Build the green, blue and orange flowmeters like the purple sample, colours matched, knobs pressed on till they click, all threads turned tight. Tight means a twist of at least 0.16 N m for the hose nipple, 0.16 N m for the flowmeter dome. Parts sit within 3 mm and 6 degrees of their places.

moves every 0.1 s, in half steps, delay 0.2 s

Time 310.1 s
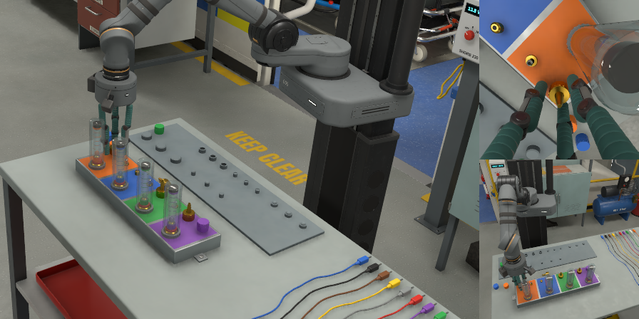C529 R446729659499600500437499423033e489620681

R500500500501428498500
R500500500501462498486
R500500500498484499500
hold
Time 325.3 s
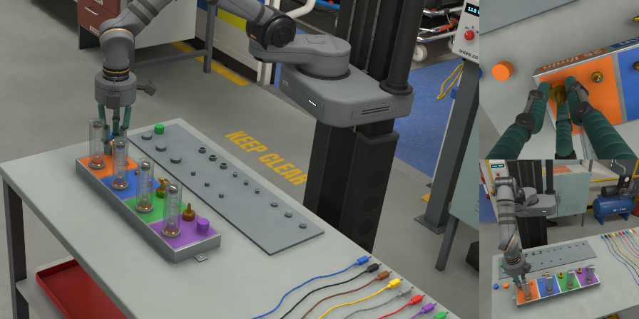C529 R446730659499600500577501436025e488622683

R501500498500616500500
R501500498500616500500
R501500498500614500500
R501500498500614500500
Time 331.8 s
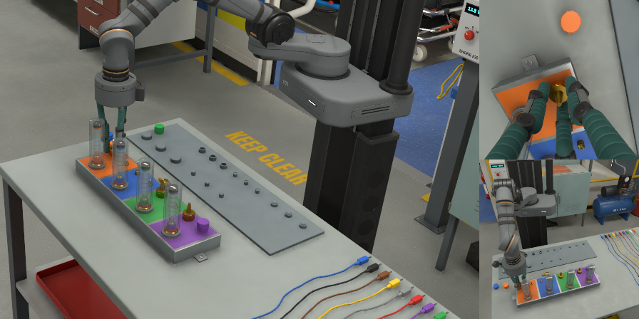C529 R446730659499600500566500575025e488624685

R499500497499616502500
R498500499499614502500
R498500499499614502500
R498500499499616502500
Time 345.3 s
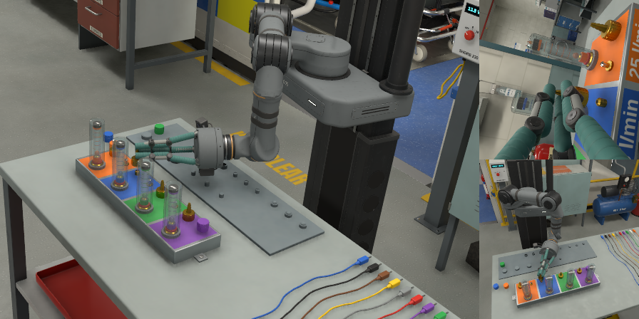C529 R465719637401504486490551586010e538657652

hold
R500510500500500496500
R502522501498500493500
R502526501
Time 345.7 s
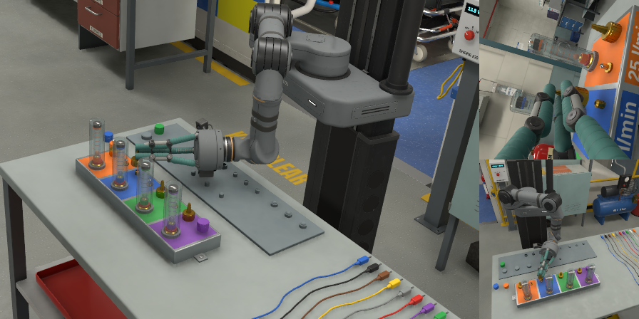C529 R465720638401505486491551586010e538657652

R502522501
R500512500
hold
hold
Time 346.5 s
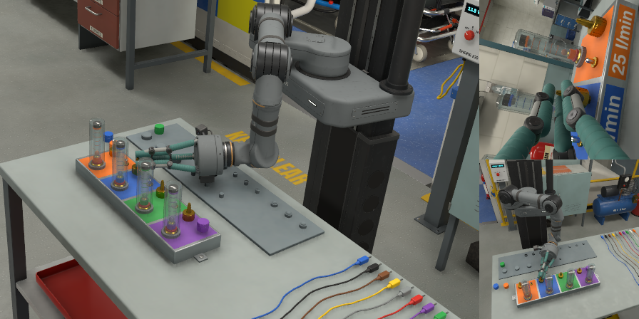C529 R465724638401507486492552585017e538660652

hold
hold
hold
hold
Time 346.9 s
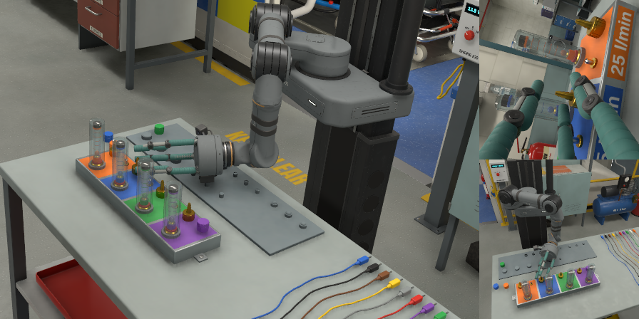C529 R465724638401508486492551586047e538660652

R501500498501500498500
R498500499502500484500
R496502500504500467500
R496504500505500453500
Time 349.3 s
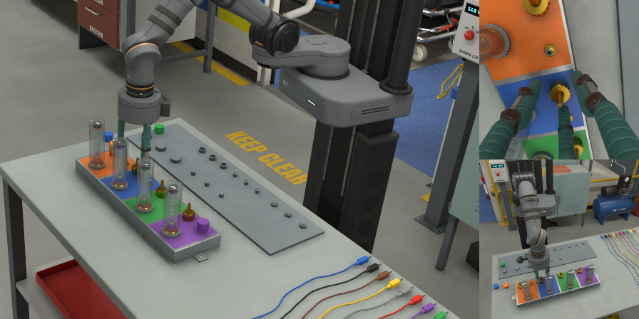C529 R463729638499600499539501592048e498618667

R500502500503500499486
hold
R500500500
R499500502500500500477
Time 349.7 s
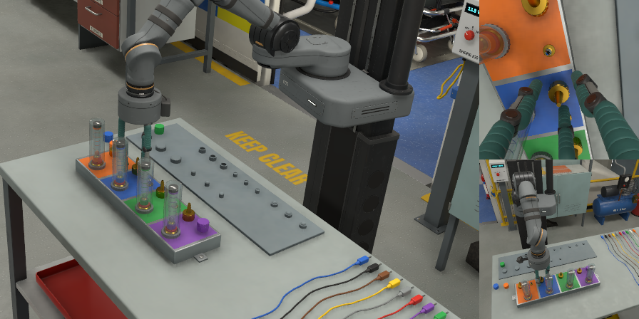C529 R463729638499600500539500592042e498618667

hold
R500500500
hold
hold
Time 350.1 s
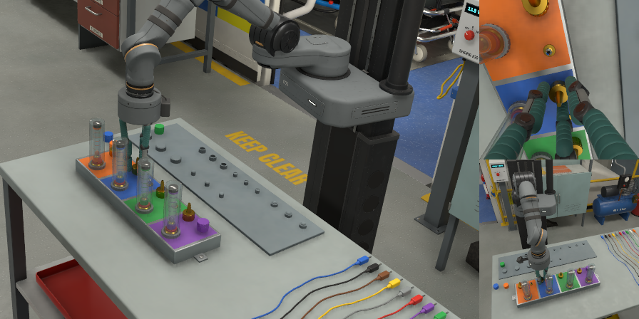C529 R463729638499600500539500592026e498618667

R500500500500500500490
R500500500500508500500
R500500500500548500500
R500500500500590500500
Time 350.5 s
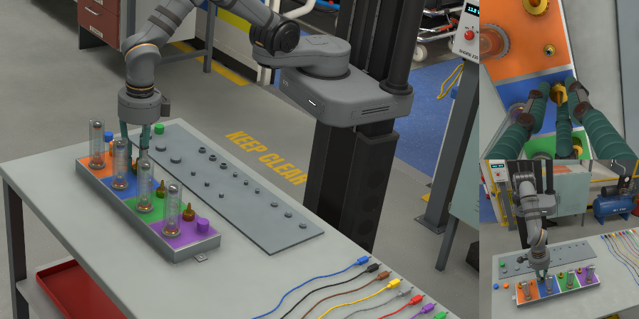C529 R463729637499600500541500591025e498618667

R500500500500610500500
R500500500499614502500
R500500500499612502500
R500500500499612502500
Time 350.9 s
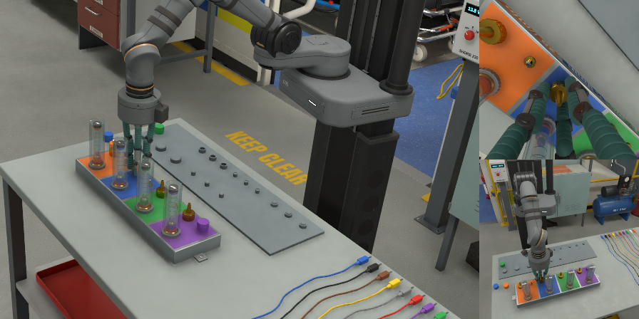C529 R463729638499600501593501537025e499618665

R500500500498614499500
R500500500497614501500
R500500500499614502500
R500500500499612502500
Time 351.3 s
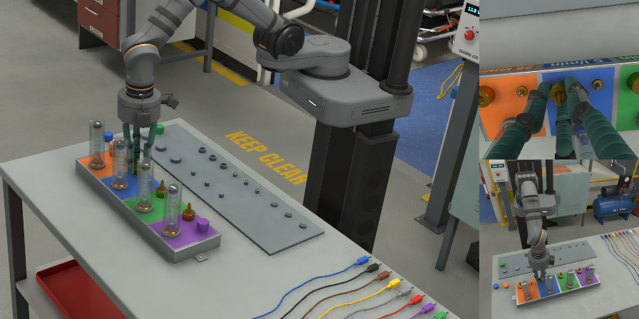C529 R463729638499600501588501453025e499617664

R500500500499612502500
R500500500499612502500
R500500500499614502500
R500500500499612502500
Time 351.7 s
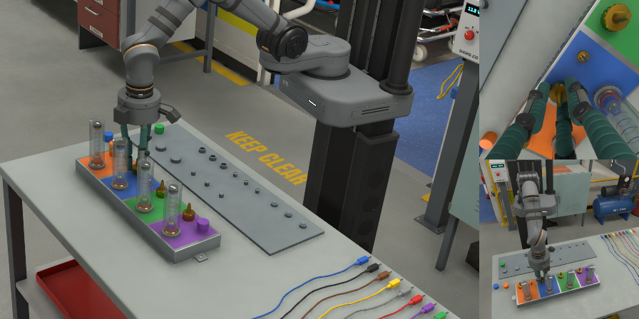C529 R463729638500600500522500402025e500617663

R500500500501612503500
R500500500501614503500
R500500500501612503500
R500500500501612503500
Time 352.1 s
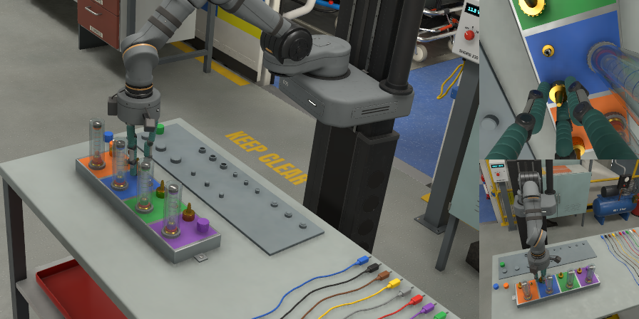C529 R463729638500600500440500420025e501618661

R500500500501614503500
R500500500503612503500
R500500500504612501500
R500500500502614501500
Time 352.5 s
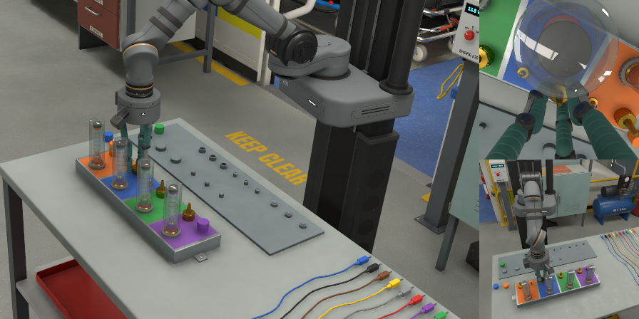C529 R463729637500600499400500494025e503618660

R500500500502614501500
R502500501502604501500
R502500501502564501500
hold
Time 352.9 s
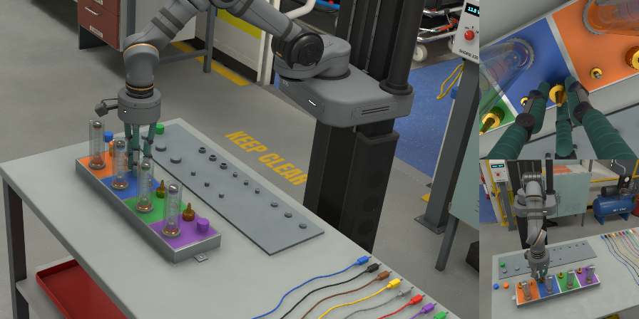C529 R463729638499600499429500570025e505619659

hold
hold
R502498501502500501510
R502498501502500501508
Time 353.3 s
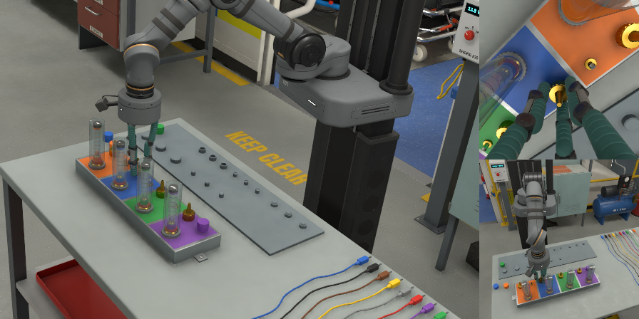C529 R463729638499600499436500577025e505619659

hold
hold
R498502499501476498500
R498500499501430498500
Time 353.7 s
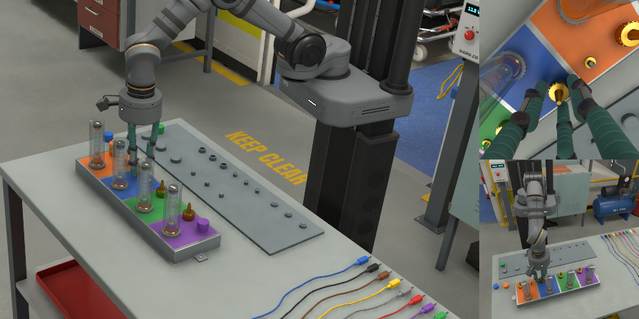C529 R463729638499600500436499577033e505619659

R497500501500398500500
R499500502500390500500
R502500501500390500500
R500500500498390499500
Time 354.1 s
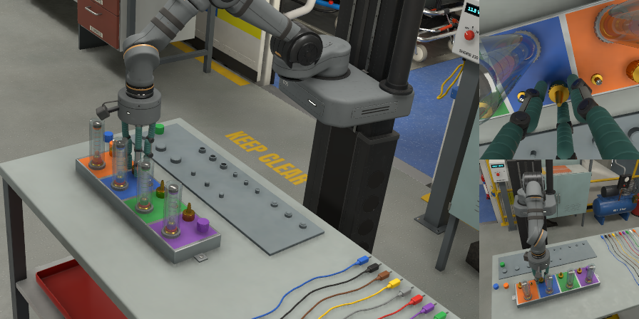C529 R463729638499600501402499521033e504618659

R500500500501390498500
R500500500501390498500
R500500500500388500500
R500500500498390499500
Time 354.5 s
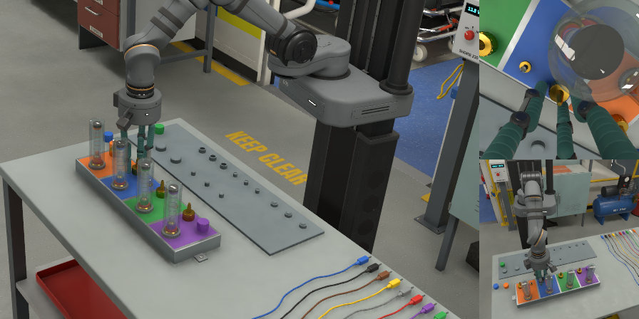C529 R463729638499600501420500440033e502618660

R500500500499390497500
R500500500501390498500
R500500500500390500500
R500500500500390500500
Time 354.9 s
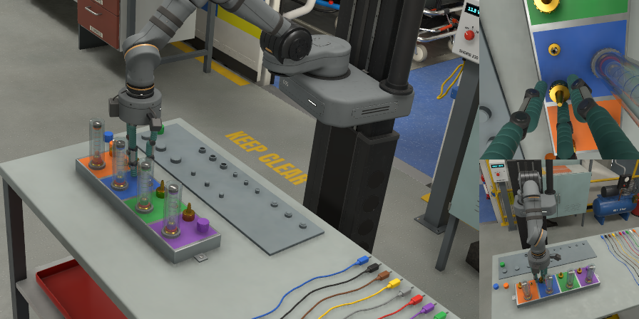C529 R463729638499600500492500400033e501617662

R500500500501390498500
R498500499501388498500
R497500501501388498500
R499500502501390498500
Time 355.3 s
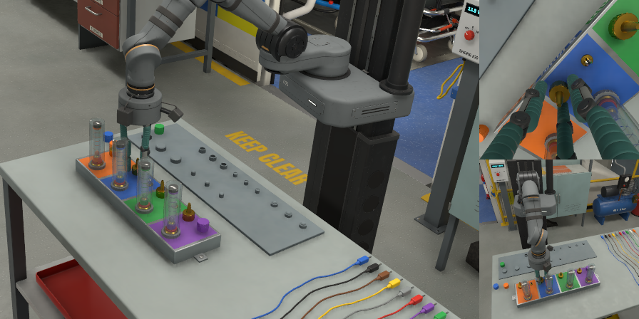C529 R463729637499600501570501428033e500617663

R502500501498390499500
R500500500498390499500
R500500500501388498500
R500500500501388498500
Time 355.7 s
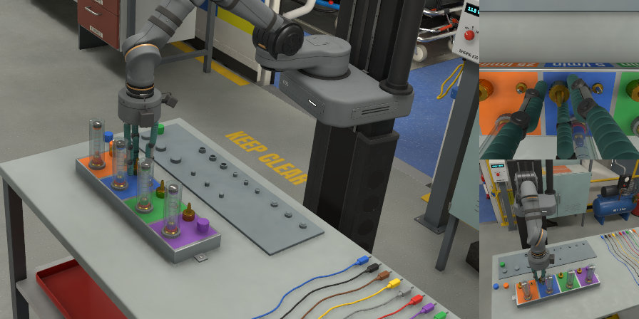C529 R463729638499600500600501505033e499617665

R500500500500410500500
R500500500500444500500
R500500500500476500486
R500500500500492500500
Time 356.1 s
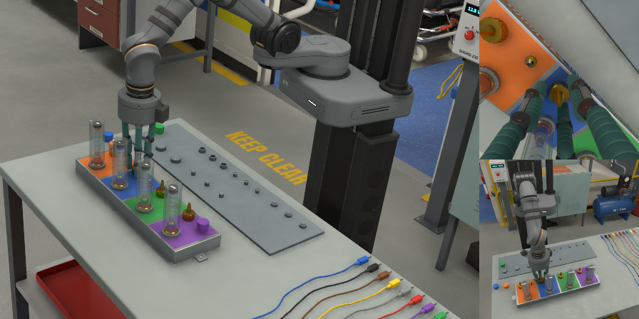C529 R463729638499600500576501565033e498618666

hold
hold
hold
hold
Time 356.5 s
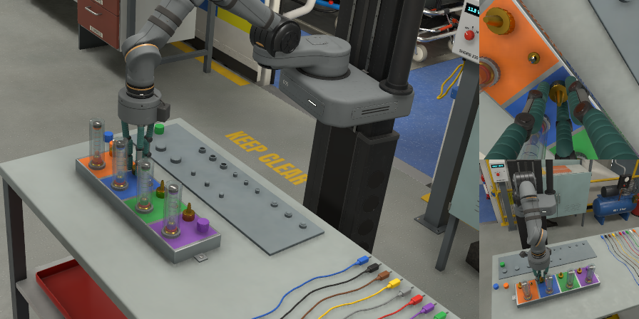C529 R463729638499600500573501568026e499618666

hold
R500500500500502500490
R500500500500528500500
R500500500500572500500
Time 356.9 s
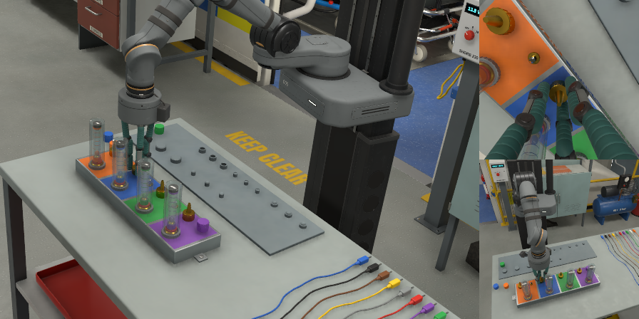C529 R463729637499600500574501567025e499618666

R500500500500604500500
R500500500500614500500
R500500500500614500500
R500500500499616502500
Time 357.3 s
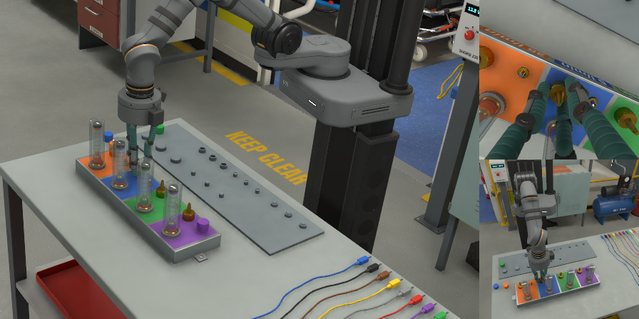C529 R463729638499600500600501505025e499618665

R500500500499614502500
R500500500499614502500
R500500500499614502500
R500500500499614502500
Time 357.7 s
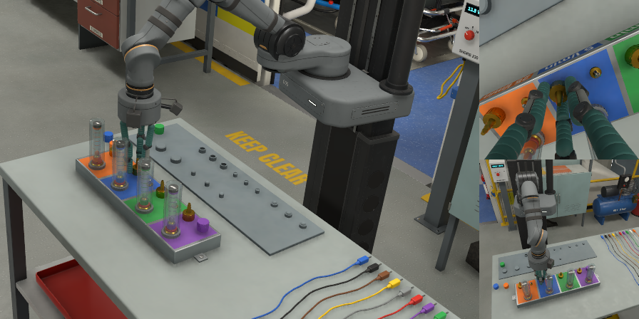C529 R463729638499600501567501426025e500617664

R500500500499616502500
R500500500499616502500
R500500500499614502500
R500500500499616502500
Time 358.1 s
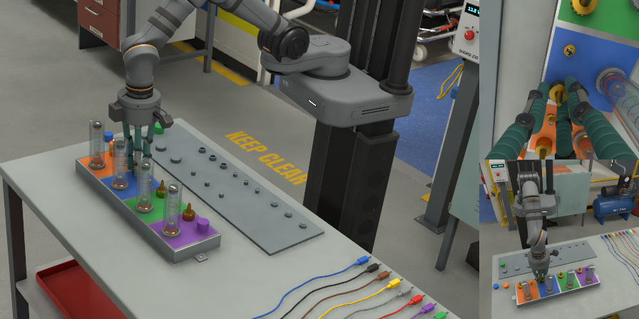C529 R463729638500600500486500401025e500617662

R500500500501614503500
R500500500501614503500
R500500500501614503500
R500500500501616503500
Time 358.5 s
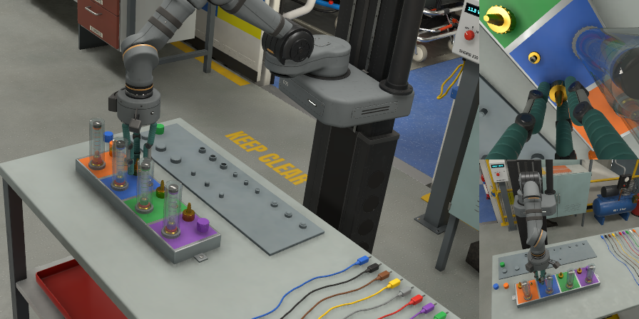C529 R463729638500600500415500448025e501618661

R500500500501614503500
R500500500501614503500
R500500500502614501500
R500500500502616501500
